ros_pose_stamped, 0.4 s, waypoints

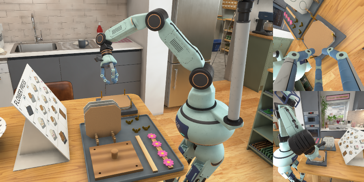R 426 -191 1073, -4 64 -77, 14 -76 -64, 23, tips 0 -20 147, 17 9 147, -17 10 147. Base. Camera 654 996 1545, -28 -87 -40, -96 29 2
pose: {position: {x: 0.4257, y: -0.1908, z: 1.0727}, orientation: {x: -0.938, y: -0.072, z: -0.004, w: 0.339}}
gripper: {position: 0.0235}
thumb: {thumb_x: 0.0000, thumb_y: -0.0200, thumb_z: 0.1466}
index: {index_x: 0.0171, index_y: 0.0094, index_z: 0.1470}
middle: {middle_x: -0.0169, middle_y: 0.0100, middle_z: 0.1470}
base: {forward: 0.0000, left: 0.0000, turn_left: 0.000}

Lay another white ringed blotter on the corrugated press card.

pose: {position: {x: 0.4325, y: -0.1715, z: 1.1382}, orientation: {x: -0.933, y: -0.358, z: 0.001, w: 0.043}}
gripper: {position: 0.0236}
thumb: {thumb_x: 0.0000, thumb_y: -0.0201, thumb_z: 0.1466}
index: {index_x: 0.0172, index_y: 0.0095, index_z: 0.1470}
middle: {middle_x: -0.0170, middle_y: 0.0101, middle_z: 0.1469}
base: {forward: -0.0002, left: -0.0001, turn_left: 0.000}
